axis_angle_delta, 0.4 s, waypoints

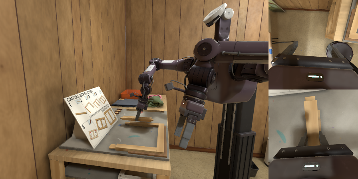R 441 -279 74, 26 -13 -96, -42 -91 0, 39. L 452 290 213, 34 6 -94, -38 -90 -19, 110. Base. Camera 703 688 444, -24 -96 -17, -97 24 0

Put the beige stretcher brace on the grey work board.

right position: 3.1 11.6 -0.4; rotation: 0.66 -0.74 0.16 0.2; gripper: 3.0
left position: 0.0 0.1 0.0; rotation: -0.91 0.24 -0.32 0.1
base: 0.0 0.0 0.0
